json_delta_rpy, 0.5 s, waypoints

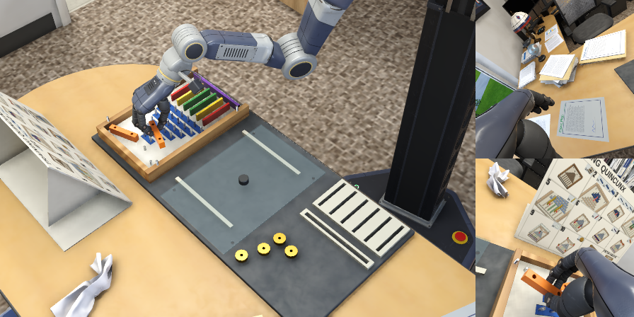R 466 -508 96, 3 -1 -100, 87 -49 3, 9, tips 15 34 124, 23 59 125, 6 58 125, -10 43 56, -22 42 51. L 371 334 413, 0 0 -100, -100 0 0, 96, tips 15 12 123, 21 -106 124, 4 -106 125, -13 -107 122, -28 -104 102. Base. Camera 1179 297 1189, -52 -40 -76, -58 82 -4

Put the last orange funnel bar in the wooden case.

{"right": {"position": {"x": -0.5, "y": -2.0, "z": -9.1}, "rotation": {"roll": -0.2, "pitch": 0.1, "yaw": -2.7}, "grip": 0.00, "thumb": {"thumb_x": 1.0, "thumb_y": 12.9, "thumb_z": -4.0}, "index": {"index_x": -0.9, "index_y": -6.1, "index_z": -2.1}, "middle": {"middle_x": -0.3, "middle_y": -5.4, "middle_z": -2.1}, "ring": {"ring_x": -0.1, "ring_y": 0.3, "ring_z": -0.1}, "little": {"little_x": 0.7, "little_y": -0.8, "little_z": 0.5}}, "left": {"position": {"x": -0.1, "y": 0.2, "z": 0.0}, "rotation": {"roll": -0.1, "pitch": 0.0, "yaw": 0.0}}, "base": {"forward": -0.2, "left": 0.0, "turn_left": 0.0}}
